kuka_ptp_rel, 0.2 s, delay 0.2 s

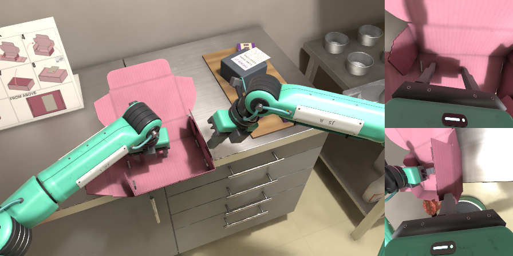R joints 124 51 -108 106 -60 63 -132, 578 -174 119, 21 47 -86, 9 -88 -46, 0. L joints 99 13 -89 79 -92 88 -121, 671 -20 16, 21 -3 -98, -12 -99 0, 68. Torso joints 437. Base. Camera 105 15 786, 62 -18 -76, -32 -95 -4

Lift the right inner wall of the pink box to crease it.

R: PTP_REL {A1 1.43, A2 -0.56, A3 -1.82, A4 1.31, A5 1.25, A6 -1.44, A7 14.26}
R: GRIP(31.6)
L: PTP_REL {A1 0.01, A2 -0.03, A3 0.01, A4 -0.07, A5 0.02, A6 0.02, A7 -0.04}
L: GRIP(68.3)
